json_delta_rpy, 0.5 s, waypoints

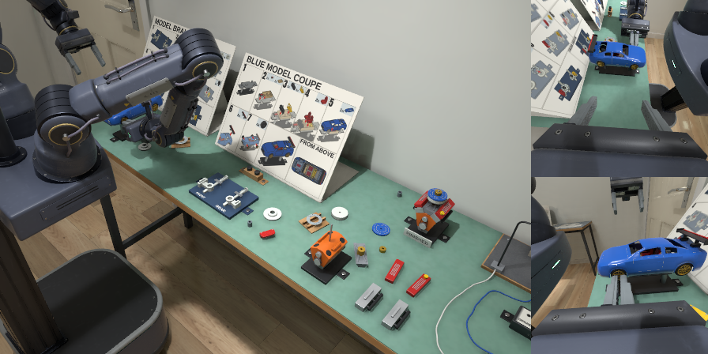R 321 -11 70, 1 96 -27, 100 -1 0, 4. L 371 248 166, -1 -71 -71, -100 1 0, 80. Base. Camera -296 -1135 807, 59 52 -62, 67 -75 1

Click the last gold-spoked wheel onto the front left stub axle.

{"right": {"position": {"x": -1.0, "y": 0.5, "z": 0.5}, "rotation": {"roll": 0.2, "pitch": 0.0, "yaw": 0.2}, "grip": 0.06}, "left": {"position": {"x": 0.0, "y": 1.5, "z": -0.4}, "rotation": {"roll": -0.1, "pitch": 0.0, "yaw": 0.0}}, "base": {"forward": 0.0, "left": 0.8, "turn_left": 0.0}}
